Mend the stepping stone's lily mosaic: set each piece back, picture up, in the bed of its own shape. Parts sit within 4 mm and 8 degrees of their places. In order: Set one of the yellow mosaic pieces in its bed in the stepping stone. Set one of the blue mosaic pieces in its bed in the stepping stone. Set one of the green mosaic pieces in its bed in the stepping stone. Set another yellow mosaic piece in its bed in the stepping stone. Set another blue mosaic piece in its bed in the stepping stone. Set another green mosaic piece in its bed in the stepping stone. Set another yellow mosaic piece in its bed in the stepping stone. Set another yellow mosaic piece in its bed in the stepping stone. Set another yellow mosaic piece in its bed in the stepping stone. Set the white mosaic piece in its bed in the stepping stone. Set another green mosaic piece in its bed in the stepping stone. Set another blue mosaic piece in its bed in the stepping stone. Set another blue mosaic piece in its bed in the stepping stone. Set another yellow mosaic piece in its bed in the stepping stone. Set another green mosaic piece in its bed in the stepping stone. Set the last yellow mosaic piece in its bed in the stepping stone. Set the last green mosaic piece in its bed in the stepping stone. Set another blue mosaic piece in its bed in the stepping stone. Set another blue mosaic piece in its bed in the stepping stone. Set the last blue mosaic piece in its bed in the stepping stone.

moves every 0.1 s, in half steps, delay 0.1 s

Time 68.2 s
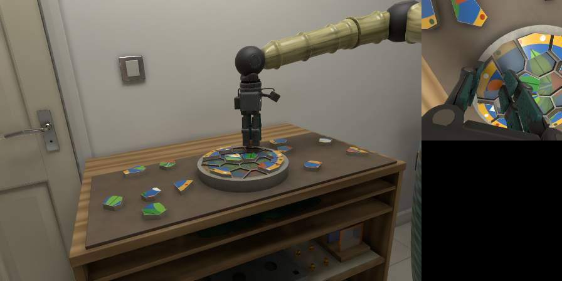C518 R526563458499600500472500404038e643487474

hold
hold
R498506500
R498514500
R500518500
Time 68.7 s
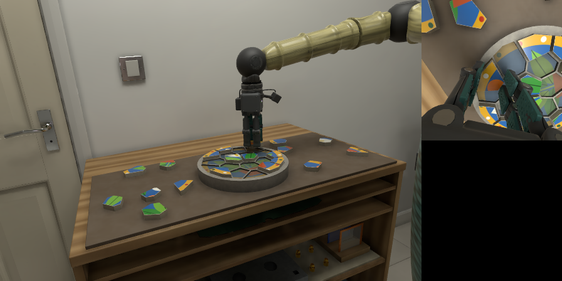C518 R526565459500600500470500404038e644487474

R500516500
R500510500
R498504500500500500510
R498500500500500498507
hold
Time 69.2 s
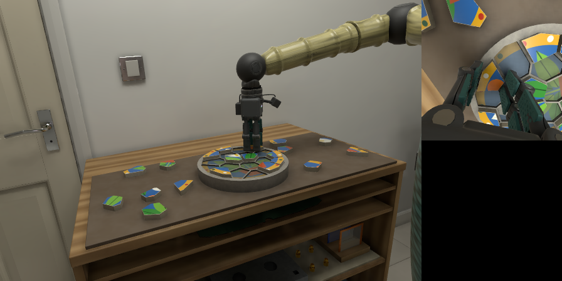C518 R526568459500600500470500404046e643488475

hold
hold
R500488498
R502478500
R512478503500502500500
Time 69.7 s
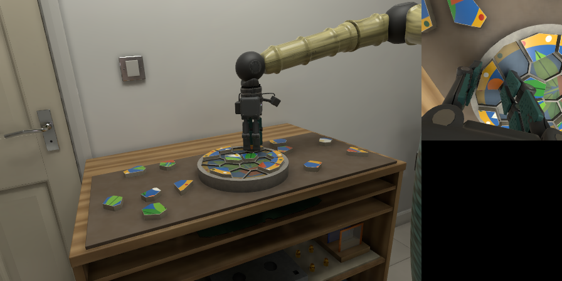C518 R526566459500600500470500404045e643487474

R527484510500506500516
R556492521500512500500e564506495
R585496531500518500500e589510489
R606500539500522500500e611514483
R616498545500526500500
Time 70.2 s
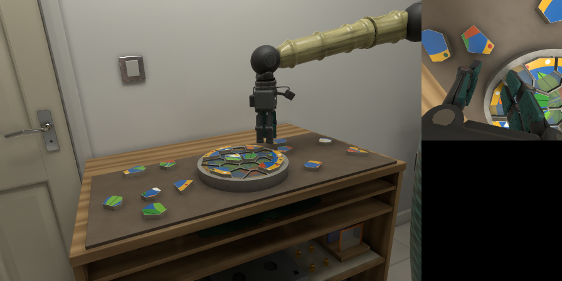C518 R544563466500600500458500409045e663488472

R618500544500526500500
R622500546500526498500
R622500544500526498500e615526456
R618504544502526498500
R608520541500524498500
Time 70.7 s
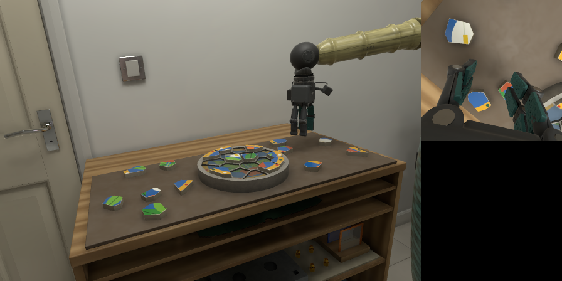C518 R574564476500600500439500421061e689492463

R595530538500522500500
R566530525500516498500
R537524513502508498500
R512514505
hold
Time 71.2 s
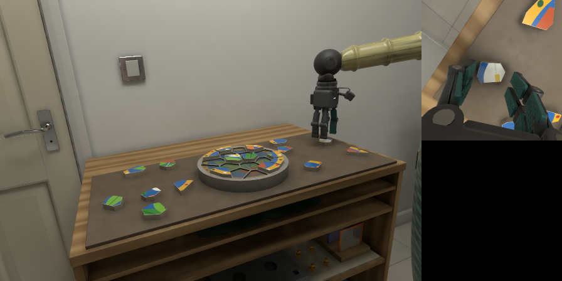C518 R593571484500600500428500430061e708498453

hold
R500498500
hold
hold
R498498500
hold
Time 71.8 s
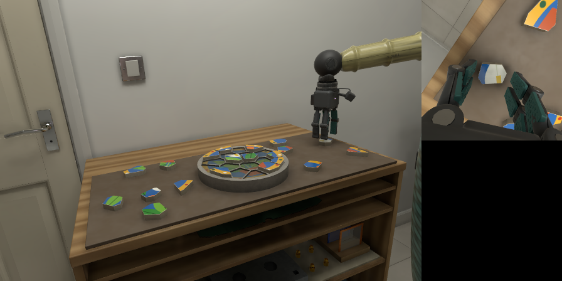C518 R593571484500600500429500430061e708498453

hold
hold
R500508498
R500516498
R498520498
R498516498
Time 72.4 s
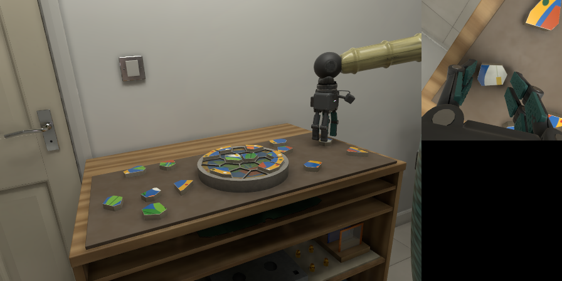C518 R593573484500600500429500430061e708499454

R498510498
R500504498500498500483
hold
hold
R498500498500500500492
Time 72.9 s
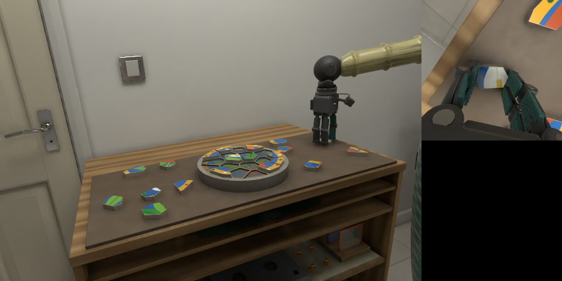C518 R593575484500600500429500429049e707499454

hold
R496492498500498500500
R488480495498492500500
R465468485500474500500
R442462475500454500500e456486526
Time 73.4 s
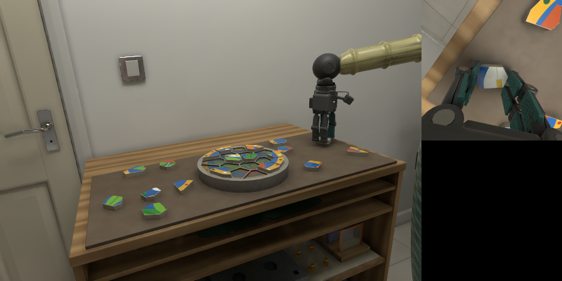C518 R591572483500600500433500426049e707498454

R417460467500438500500
R405462462500428500500
R398464458500422500500
R398472456498420500500
R398484458498420500500e403484536
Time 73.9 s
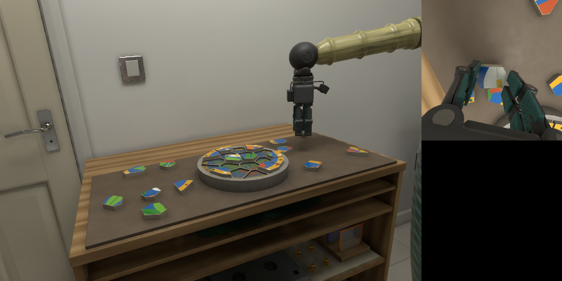C518 R567562474501600500490500400049e688491464

R398496458500420502500e400492532
R398500458500420502500e400494528
R396498458500418502500
R396500458500420500500
R398500458500420500500
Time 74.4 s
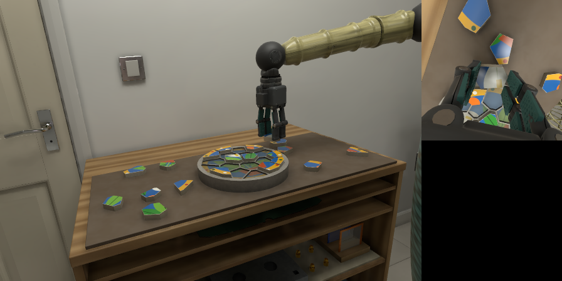C518 R539561463501600500562500421049e660488472

R398500458498420502500e395502511
R398500458498420502500e396506507
R407506462500426502500e406510504
R419508467500436502500
R444508477500456502500
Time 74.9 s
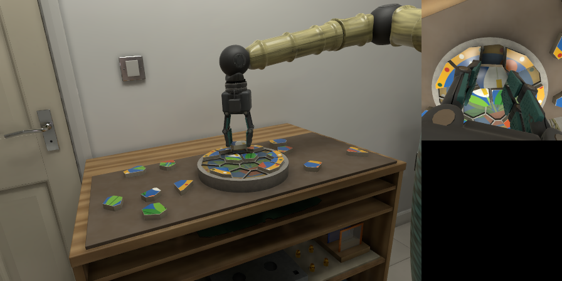C518 R513562452501600500598499482049e631488475

R469506487500474502500
R488502495
hold
R500498500500500500500
hold
R500500500
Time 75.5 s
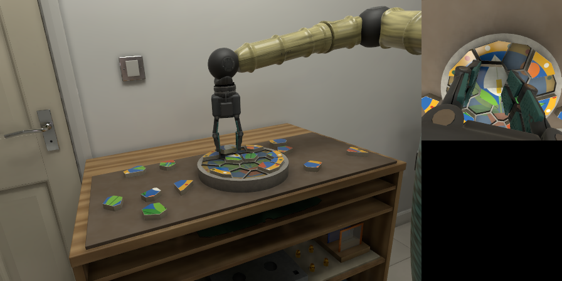C518 R506563449500600500600500500049e622489474

R500506498
R500512498
R500514498
R500512498
R500508498
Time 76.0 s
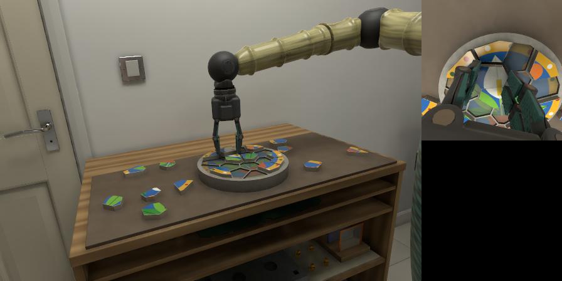C518 R506566449500600500600500500049e622490475

R500504500500500500510
R500502500500500500506
hold
hold
R498498500
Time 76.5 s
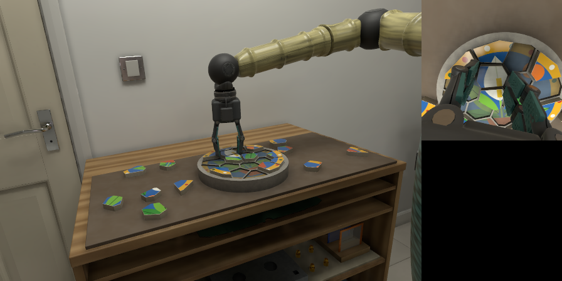C518 R506567449500600500600500500055e622490475

R494490500
R486482499502498500500
R462484501502492500500
R432490506500486500508
R404498510500484500500e415512487
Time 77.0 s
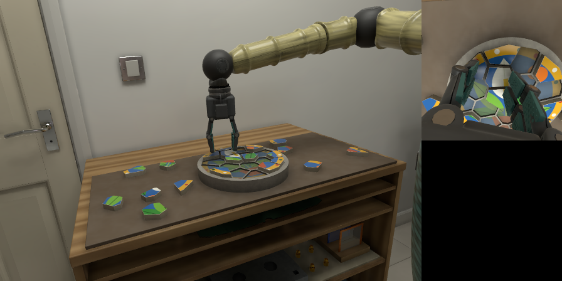C518 R500564450500600500600500503055e618489474

R387500511500480500500
R379502512500478500500
R379502512502478502500
R390516509502480502500
R404530510502482502500
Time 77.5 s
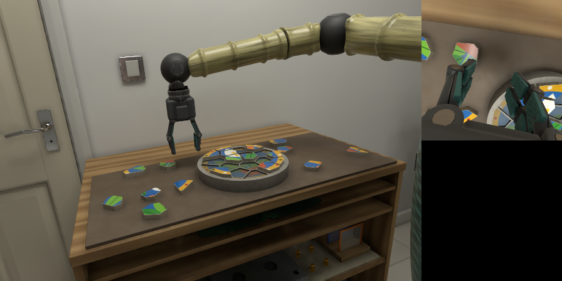C518 R468565453501600500597499524063e586493466

R430532508502488502500
R460524505500494502500
R484512501500496502500
hold
R500500500
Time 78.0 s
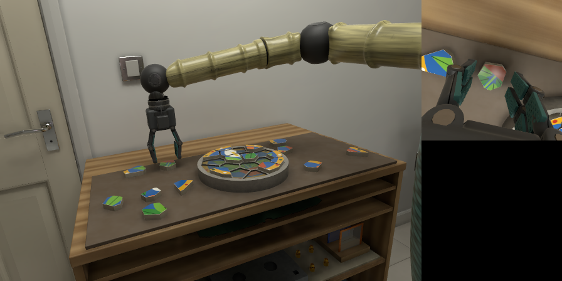C518 R457570455500600499595500530063e576497462

hold
hold
R500508500
R500516500
R500520500
R500518500
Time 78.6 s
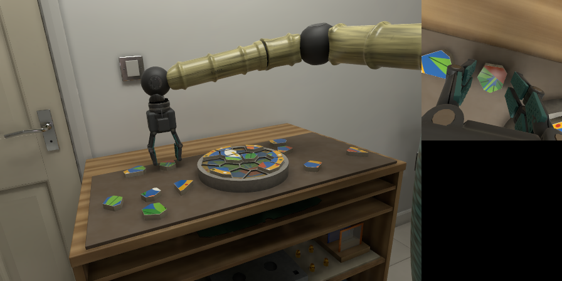C518 R457573455500600500595500530063e576498462

R500512500
R500504500502500500482
hold
hold
R500500500500500500492
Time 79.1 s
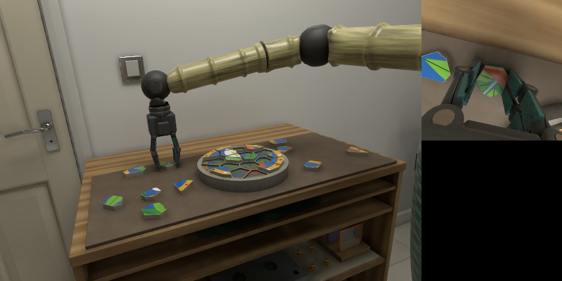C518 R457575455500600501595500530049e575499462

R500498500
R504490498500502500500
R510480495500510500500
R525470488500530500500
R541462481500550500500
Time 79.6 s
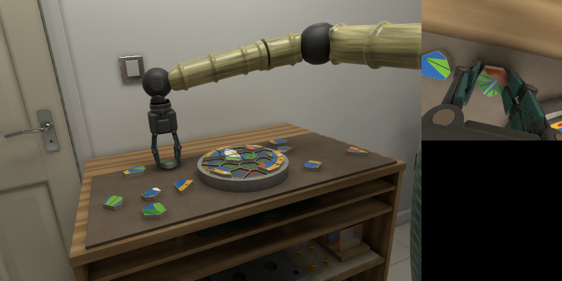C518 R460571454500600501598500520049e578496463

R558458475500568500500e552470520
R570460470498580500500
R574468470498586500500
R576474470498588498500
R576486468498590498500
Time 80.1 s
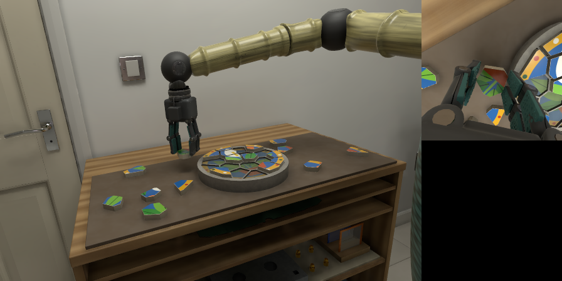C518 R476563447499600501590501457049e591489468

R576494468498592498500
R576498468500588498500e557480511
R576500468500588498500
R578500467500590500500
R576498468498590500500
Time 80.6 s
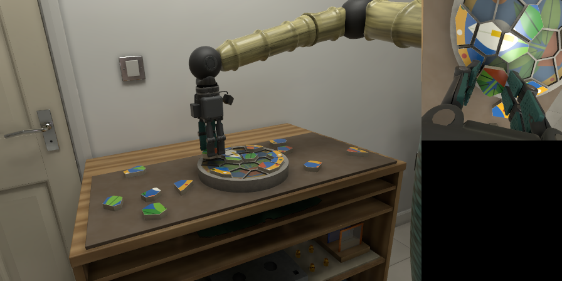C518 R498561437500600501519501402049e611480471

R576500468498590498500e557482505
R574502468498588498500e554484504
R568506470500582498500e550484502
R560508473500572498500
R543508480500550498500
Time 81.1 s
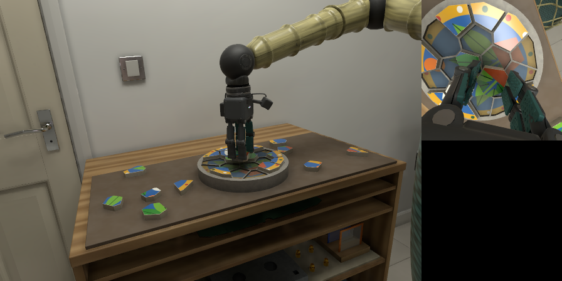C518 R516562430500600500450500413049e623476472

R523504490500530500500
R508502495500514500500
R502500498
hold
R500500500
hold
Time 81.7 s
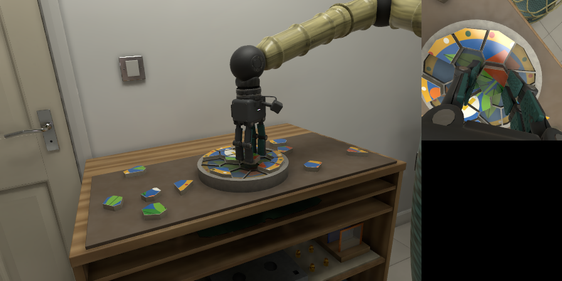C518 R520564427500600500434500425049e627475472

hold
hold
R500500498
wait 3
R500506498
R500512498500502500500
R500514500
R500512500
R500508500
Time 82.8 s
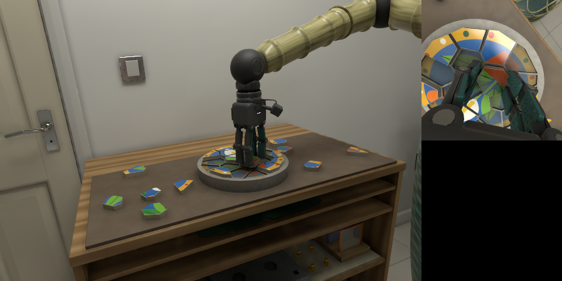C518 R520566427500600500433500425049e627476472

R500504498500500500510
R500502498500500500507
hold
R500500500
R500498500
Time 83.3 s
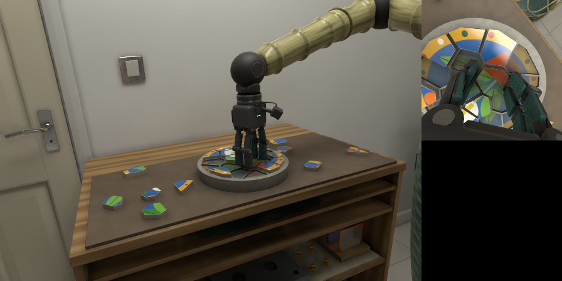C518 R520567427500600500433500426057e626476472

R504490502
R512484501500496500500
R536484503500490500500
R561490509500484500505e568504502
R585494513500476500500e595514502
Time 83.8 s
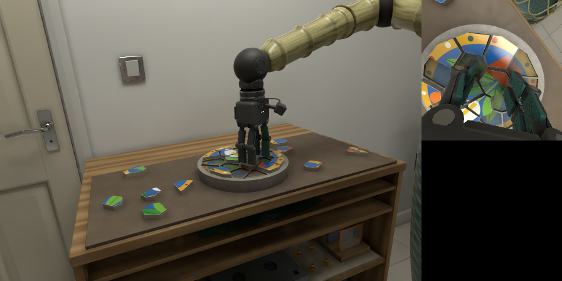C518 R526564428500600500437500422056e635475472

R600498516500472500500
R608500515500470500500
R607504513500470498500
R599516514500472498500e609528483
R587528513500476498500e597538484
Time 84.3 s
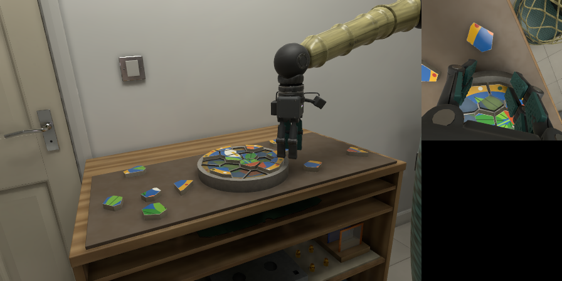C518 R553565432500600500460500408061e667481469

R561530509498484498500
R535524505500490498500
R512512499
hold
R498500500500500500500
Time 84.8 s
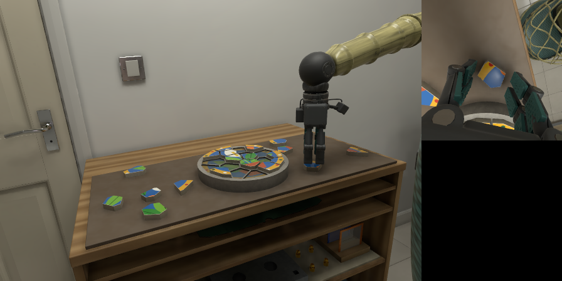C518 R565571434500600500471500404061e677485467

hold
hold
R500508500
R498516500
R498518500500502500500
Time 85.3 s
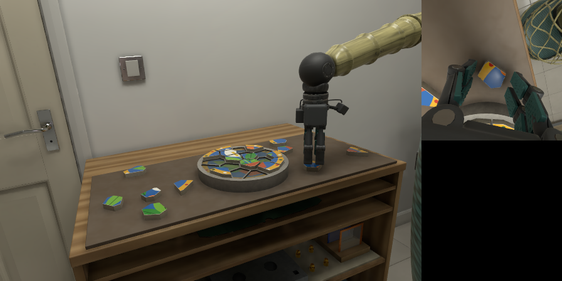C518 R565572434500600500470500404061e676486467

R498516500
R500510498
R500504498
hold
R500500500500500500482
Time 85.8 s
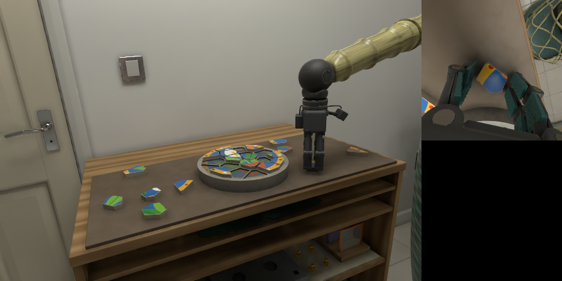C518 R565575434500600500470500405061e676487468

hold
hold
hold
R498498500
R496484500500498500492
R488466505500494500500
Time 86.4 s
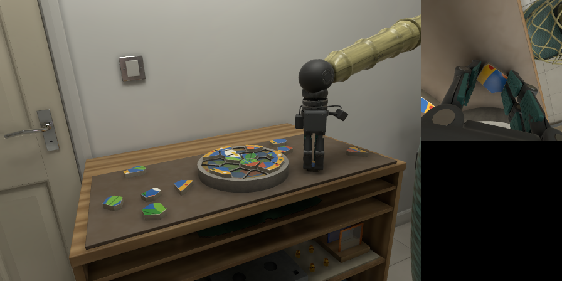C518 R565575434500600500470500405049e676486468

R467450517500488500500
R444442527500480500500
R421452539500470500500e437478513
R408470548500464500500
R404490552500462500500
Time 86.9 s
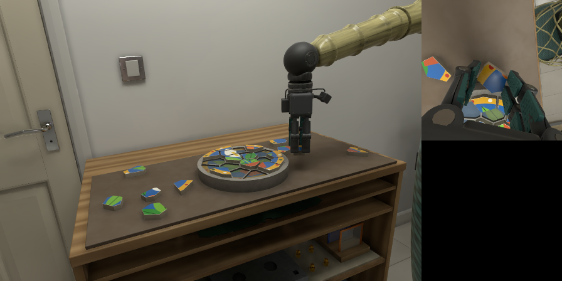C518 R554563440500600500485500401049e667481469

R402496552502460502500
R402500550502460502500
R404500548502462502500e417508511
R410504548500466502500
R421508543500470502500
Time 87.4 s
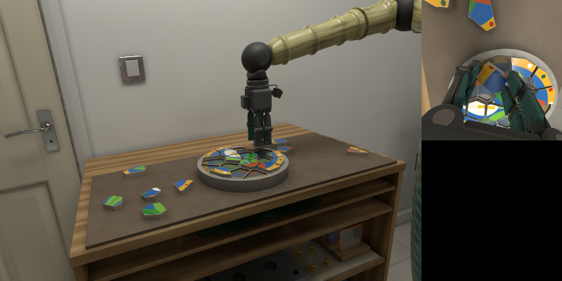C518 R528561454501600499521499402049e643480473

R446510529502478502500
R469510515502486502500
R488506505
R498502502
hold
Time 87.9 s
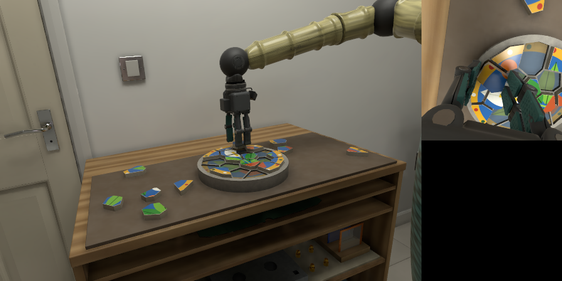C518 R515563460500600500538500408049e632482474

hold
R500506500
R498512500500502500500
R498516500
R500514500
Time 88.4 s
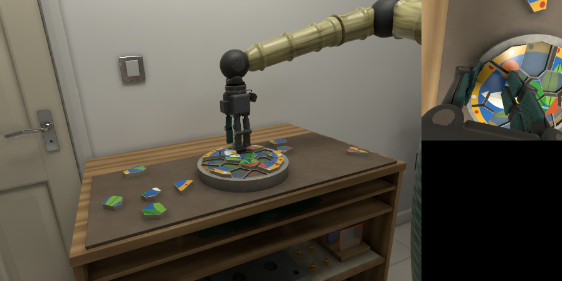C518 R515565461500600500537500407049e631482474

R500508500
R500504498502500500510
R500502498502500500507
hold
hold
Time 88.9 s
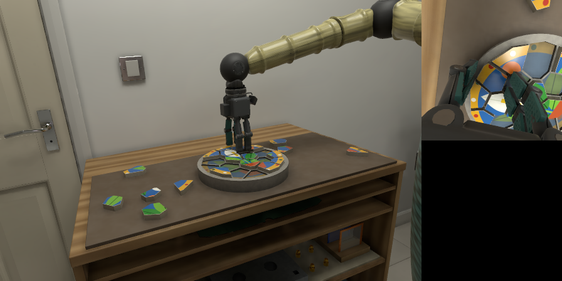C518 R515567461500600500537501407056e631483474

R500498500
R504494502
R514490503500496500500
R541488507500488500500
R569490514500480500503e574506500
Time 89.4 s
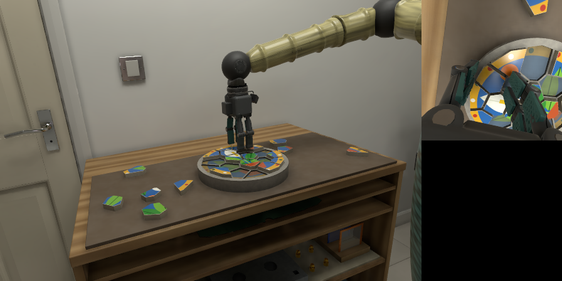C518 R517566461500600500539501408056e633483474

R598500522498474500500e602518498
R614516525498470498500
R612524525500470498500
R596524520500472500500
R567516512500480500500
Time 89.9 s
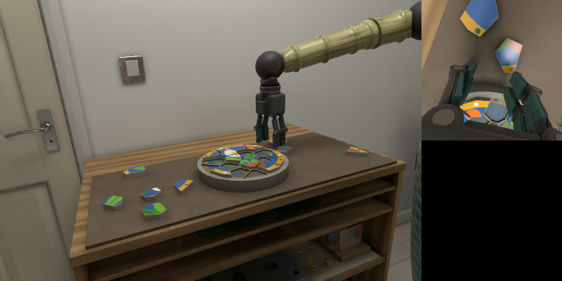C518 R544568467500600500561500421059e659486472

R541510507500490498500
R514504503500496498500
hold
hold
R500498500
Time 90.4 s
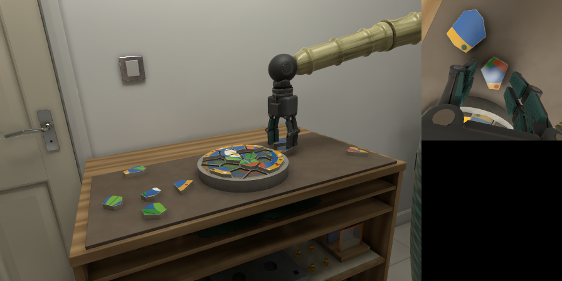C518 R552571469500600500567500426059e670488470

hold
hold
R498508498
R500518500
R500520500
